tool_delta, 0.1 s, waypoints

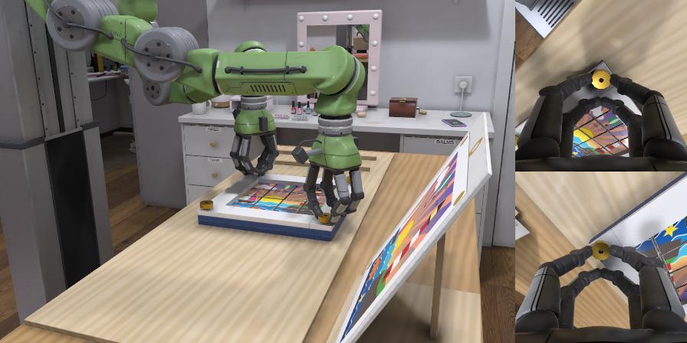R 129 343 867, 0 100 0, -57 0 82, 20, tips 18 -18 146, 18 18 146, -18 5 142, -18 -6 142. L -14 344 1154, 0 100 0, 87 0 50, 20, tips 18 18 146, 18 -18 146, -18 -5 142, -18 6 142. Base. Camera 400, -1 29 96, 100 3 0

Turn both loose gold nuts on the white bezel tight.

R500494500501500534485t500521491i500471486m500483490r500517491 L501495500500500534486t500482492i500526488m500513493r500487493 B500500500
